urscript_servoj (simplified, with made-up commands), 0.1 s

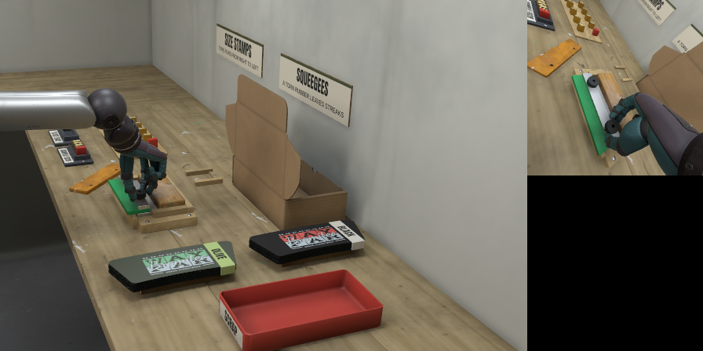R joints 59 76 83 81 -52 56 -43, 616 -69 65, 0 -1 -100, 57 82 -1, 29, tips 15 25 124, 24 69 125, 7 69 125, -10 40 66, -21 39 59. Torso joints 605. Base. Camera 676 -1388 631, 14 92 -37, 99 -14 4
servoj([1.0240, 1.3288, 1.4432, 1.4122, -0.8998, 0.9800, -0.7449])
rq_move(177)
set_thumb([0.015, 0.025, 0.124])
set_index([0.024, 0.069, 0.125])
set_middle([0.007, 0.069, 0.125])
set_ring([-0.010, 0.040, 0.066])
set_little([-0.021, 0.039, 0.059])
set_torso([0.605])
set_base([0.000, 0.000, 0.0000])

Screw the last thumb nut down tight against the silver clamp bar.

servoj([0.8396, 1.4476, 1.5360, 1.0673, -0.8154, 1.4755, -1.3941])
rq_move(178)
set_base([0.000, 0.000, -0.0001])
